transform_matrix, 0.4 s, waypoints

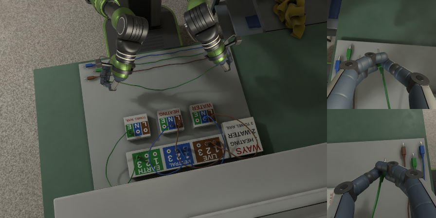R 517 -207 112, 0 -55 -84, -100 -3 2, 0, tips 0 -7 144, 12 -1 143, -12 12 147. L 518 238 113, 0 55 -84, 100 -2 -1, 0, tips 0 7 144, 12 1 142, -12 -12 146. Base. Camera 899 -114 992, -27 9 -96, 20 98 4
right matrix: 0.037 -0.999 0.003 0.517 -0.837 -0.032 -0.547 -0.207 0.546 0.018 -0.837 0.112; gripper: 0.000; thumb: 0.000 -0.007 0.144; index: 0.012 -0.001 0.143; middle: -0.012 0.012 0.147
left matrix: 0.023 1.000 -0.002 0.518 0.835 -0.018 0.549 0.238 0.549 -0.014 -0.836 0.113; gripper: 0.000; thumb: 0.000 0.007 0.144; index: 0.012 0.001 0.142; middle: -0.012 -0.012 0.146
base: 0.000 0.000 0.000

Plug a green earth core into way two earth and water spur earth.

right matrix: -0.303 -0.943 0.140 0.582 -0.936 0.267 -0.230 -0.192 0.180 -0.201 -0.963 0.152; thumb: 0.000 0.007 0.137; index: 0.012 -0.006 0.140; middle: -0.012 -0.010 0.136
left matrix: -0.313 0.939 0.140 0.583 0.932 0.276 0.234 0.222 0.181 0.204 -0.962 0.153; thumb: 0.000 -0.004 0.138; index: 0.012 0.006 0.140; middle: -0.012 0.009 0.136
